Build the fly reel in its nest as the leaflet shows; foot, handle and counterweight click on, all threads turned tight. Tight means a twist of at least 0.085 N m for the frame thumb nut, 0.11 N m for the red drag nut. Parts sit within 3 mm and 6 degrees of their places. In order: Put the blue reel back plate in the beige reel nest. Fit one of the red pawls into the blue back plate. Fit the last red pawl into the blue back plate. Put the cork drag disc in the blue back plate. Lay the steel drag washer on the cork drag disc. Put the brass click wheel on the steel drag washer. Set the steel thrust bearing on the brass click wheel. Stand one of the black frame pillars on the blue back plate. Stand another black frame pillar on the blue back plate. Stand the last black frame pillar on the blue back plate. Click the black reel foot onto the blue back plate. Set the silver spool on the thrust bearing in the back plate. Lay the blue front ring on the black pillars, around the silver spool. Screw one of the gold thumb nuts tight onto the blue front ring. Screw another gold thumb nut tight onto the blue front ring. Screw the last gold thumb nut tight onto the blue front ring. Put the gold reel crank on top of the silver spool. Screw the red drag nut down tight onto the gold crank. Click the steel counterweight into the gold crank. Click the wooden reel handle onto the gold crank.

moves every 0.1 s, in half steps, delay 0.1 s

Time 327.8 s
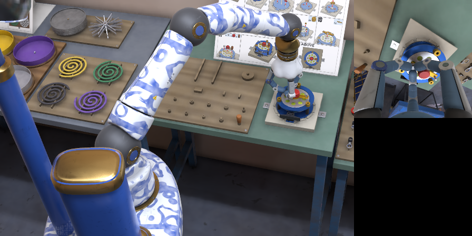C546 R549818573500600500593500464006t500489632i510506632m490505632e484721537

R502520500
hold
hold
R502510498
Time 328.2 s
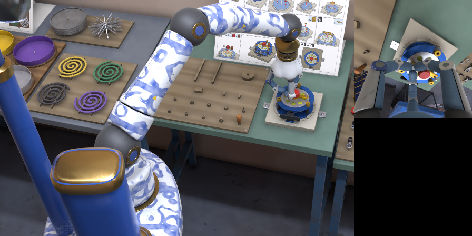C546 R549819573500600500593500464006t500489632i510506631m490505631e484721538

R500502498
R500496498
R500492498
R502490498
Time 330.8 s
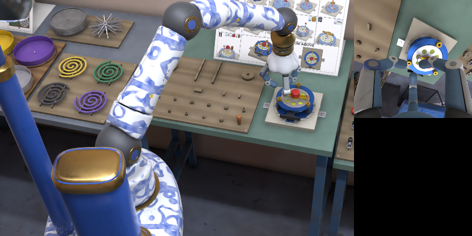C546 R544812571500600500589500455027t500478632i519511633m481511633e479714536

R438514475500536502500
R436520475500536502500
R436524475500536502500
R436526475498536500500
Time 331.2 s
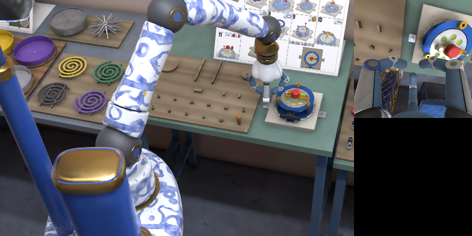C546 R532814566500600501576501435028t500478632i519511633m481511633e470707534

R436526475498536500500
R440524477500534502500
R450522480500530502500
R457518482500524502500
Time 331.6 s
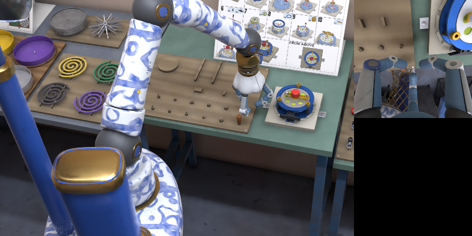C546 R520819561501600500559500419028t500478633i519511633m481511633e463703534

R471512490500516500500
R483508493500510500500
R492504497
hold
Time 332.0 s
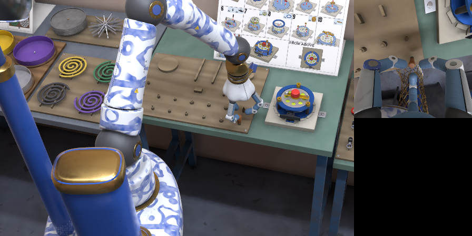C546 R512822558500600501546500411028t500478632i519511633m481511633e459702534

hold
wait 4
R498504500
R498510500
R500516500
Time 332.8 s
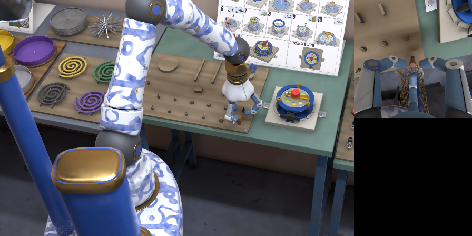C546 R512823558500600500545500411028t500478633i519511633m481511633e459702534

R500520498t500503500i498498500m503498500
R500516500t500506500i496497500m504497500
R498510500m504497500
R500506500t500504500i495498500m505497500
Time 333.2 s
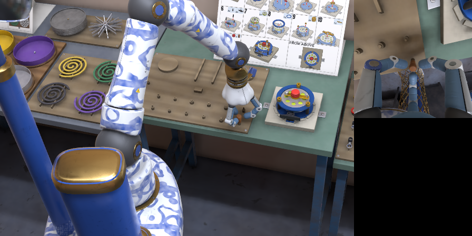C546 R512826558500600500545500411024t500480633i518510633m483510633e461703535

Rt500503500i495498500m505498500
Rt500503500i495498500m505498500
Rt500504500i498499500m501500500
Rt500503497i494496495m506496495
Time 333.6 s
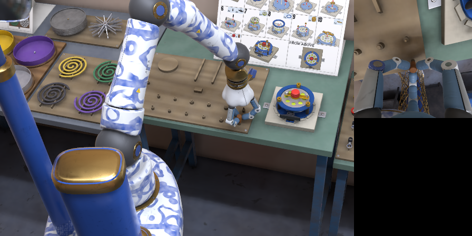C546 R512827558500600500545500411014t500485633i513508633m487507633e461704535

Rt500508493i488493489m513492489
Rt500511490i483490484m518490484
Rt500511492i484491487m516491487
Ri485491489
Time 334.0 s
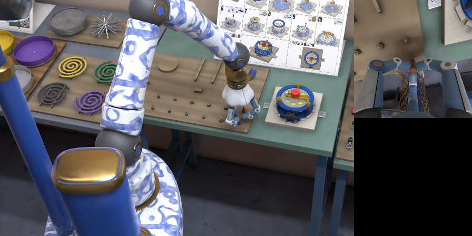C546 R512827558500600500545500411011t500486631i512507631m489506631e461704535

Rt500510494m515491489
hold
hold
R502494500
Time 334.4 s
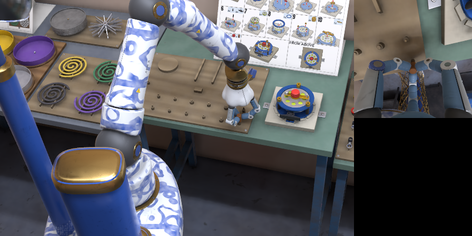C546 R512827558500600500545500411010t500487631i512507631m489506631e461704535

R506486501500502500500
R518472504500504500500
R534462505498506500500
R557450511498510500500
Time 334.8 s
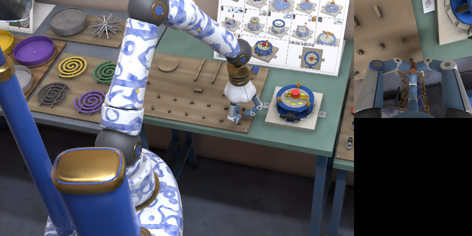C546 R514823558500600500543500410010t500487631i512507631m489506631e461703535

R575442514500512500500
R587442515500514500500
R593450516500514500500
R595464518500516500500
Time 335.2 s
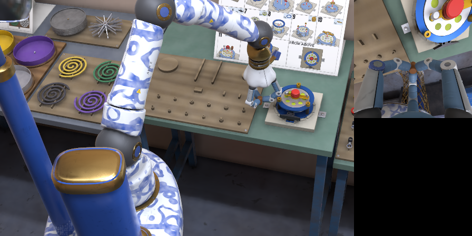C546 R530812561500600500535500406010t500487631i512507631m489506631e465705535

R595478516500516500500
R595492516500516500500
R593502518502514498500
R581512517502514498500
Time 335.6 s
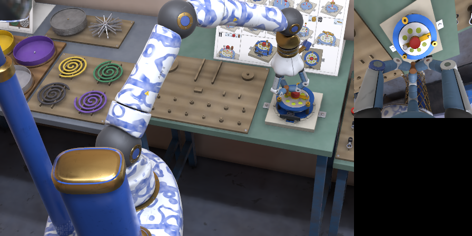C546 R550808565499600499524499403010t500487631i512507631m489506631e477715538

R565518512502512498500
R545518508502508498500
R530512507
R514504503500502498500
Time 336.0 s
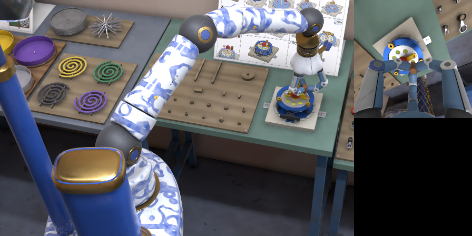C546 R562811567499600500517500401010t500487631i512507631m489506631e488728538

R504502502
hold
hold
hold
R500500500
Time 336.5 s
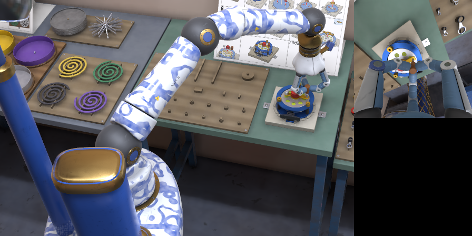C546 R563812568500600500516500401010t500487631i512507631m489506631e490730538

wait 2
R500502500
R500504500
R500508500
R500508500t500510493i485492490m515491488
R500508500
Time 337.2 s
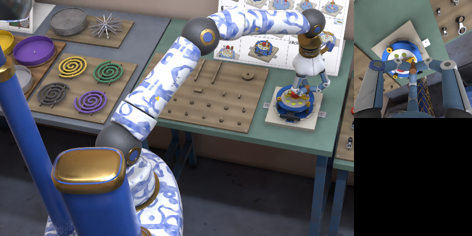C546 R563813568500600500516500401010t500487631i512507631m489506631e490730538

R500508500
R500510500
R500512500
R498512500
